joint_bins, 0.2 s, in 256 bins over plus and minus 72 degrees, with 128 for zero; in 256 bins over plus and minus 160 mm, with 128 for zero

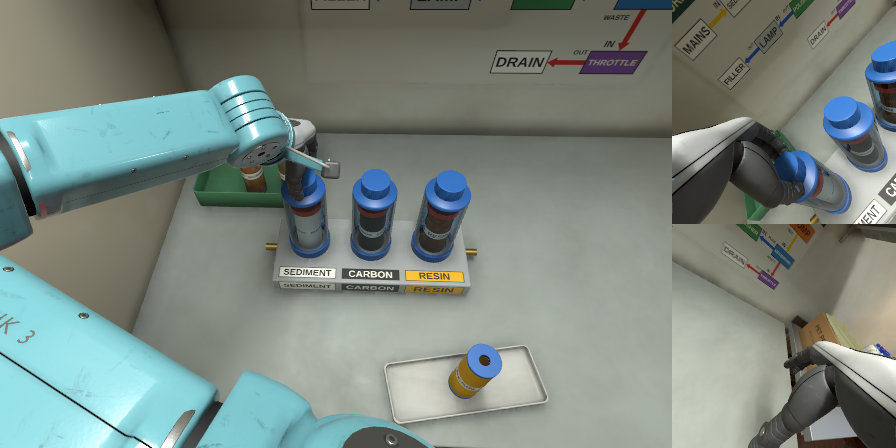R joints 95 37 -89 124 53 -89 87, 460 -105 258, 0 0 -100, 100 0 0, 96, tips 15 -12 123, 21 106 124, 4 106 125. L joints 51 107 -63 119 62 -44 54, 379 524 215, -1 0 -100, -93 -38 1, 36, tips 16 -22 124, 21 -73 125, 4 -72 125. Torso joints 350. Base. Camera 70 256 671, 48 32 -82, 53 -85 -2

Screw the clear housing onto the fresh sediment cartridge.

128 128 128 128 128 128 128 255 128 128 128 128 128 128 128 128 128 125 130 129 120 157 141 82 58 128 132 130 128 126 129 128 127 128 128 128 128 128
